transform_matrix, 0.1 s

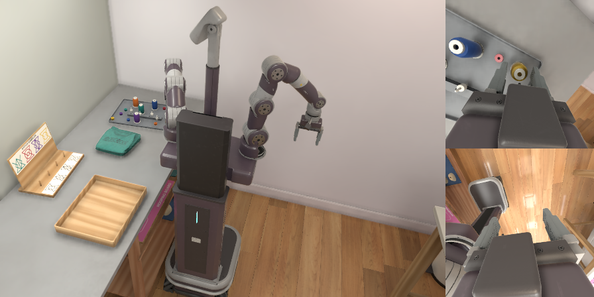R 170 -427 280, 0 0 -100, 0 -100 0, 94. L 585 407 56, 36 15 -92, 39 -92 0, 51. Base. Camera -1285 -294 1316, 76 14 -63, 24 -97 7
right matrix: 1.000 0.000 -0.001 0.170 0.000 -1.000 0.001 -0.427 -0.001 -0.001 -1.000 0.280; gripper: 0.094
left matrix: 0.849 0.386 0.360 0.585 0.357 -0.922 0.149 0.407 0.389 0.002 -0.921 0.056; gripper: 0.051
base: 0.000 0.000 0.000

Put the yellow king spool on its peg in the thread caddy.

left matrix: 0.849 0.386 0.360 0.585 0.357 -0.922 0.149 0.408 0.389 0.002 -0.921 0.055; gripper: 0.031
